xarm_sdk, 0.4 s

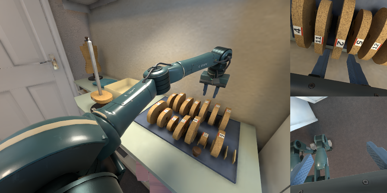R 300 -358 222, 0 0 -100, 0 -100 0, 110. L 678 236 167, 26 4 -97, -17 98 0, 36. Base. Head 50 28. Camera 88 70 424, 57 68 -47, 77 -64 0
right.set_servo_cartesian([300.4, -358.3, 221.7, 179.9, 0.0, 0.0])
right.set_gripper_position(850)
left.set_servo_cartesian([678.3, 236.0, 167.0, -179.9, 15.2, -170.0])
left.set_gripper_position(280)
base.move(0.0, 0.0, 0.0)
head.move(50.0, 28.1)

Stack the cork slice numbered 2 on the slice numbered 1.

right.set_servo_cartesian([300.5, -358.3, 221.7, 179.9, 0.0, 0.0])
left.set_servo_cartesian([677.3, 236.7, 155.8, -179.8, 15.2, -169.9])
head.move(49.9, 28.0)
